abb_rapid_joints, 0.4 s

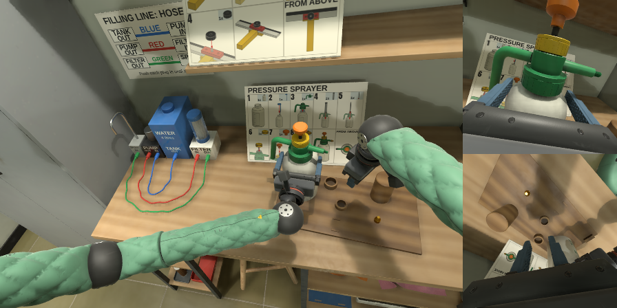R joints 56 64 -72 97 74 -68 -24, 772 -477 185, 15 9 -98, -82 57 -7, 34. L joints 31 -9 -64 70 -66 -62 -91, 821 -315 183, 100 -1 1, -1 -100 0, 104. Torso joints 939. Base. Camera 276 -404 842, 59 35 -73, 31 -93 -19
T_ROB_R: MoveAbsJ [56.0,64.3,-72.5,96.5,73.6,-67.7,-23.8], vmax, fine, tool0;
T_ROB_R: g_MoveTo 34.5;
T_ROB_L: MoveAbsJ [31.2,-8.7,-63.6,70.0,-65.8,-61.6,-91.5], vmax, fine, tool0;
T_ROB_L: g_MoveTo 104.4;
Set_torso [939.3];
Set_base [0.0,0.0,0.0];

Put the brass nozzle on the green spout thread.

T_ROB_R: MoveAbsJ [54.8,63.2,-77.3,86.9,75.0,-68.8,-42.8], vmax, fine, tool0;
T_ROB_L: MoveAbsJ [31.1,-8.7,-63.5,70.0,-65.6,-61.6,-91.7], vmax, fine, tool0;
T_ROB_L: g_MoveTo 90.0;
